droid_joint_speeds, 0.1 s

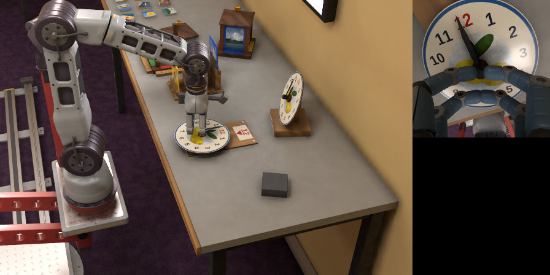R joints 15 -8 120 0 67 95, 640 -92 41, 0 0 -100, -34 -94 0, 8, tips 18 -12 130, 18 11 130, -18 4 130, -18 -6 129. Torso joints 94. Camera 249 -1426 1132, 23 74 -63, 96 -29 1

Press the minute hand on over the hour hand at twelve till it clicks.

[0.00, 0.01, 0.02, 0.00, -0.03, 0.00, 1.00, 0.000, 0.000, 0.000, 0.000, 0.000, 0.000, 0.000, 0.000, 0.000, 0.000, 0.000, 0.000, 0.000]
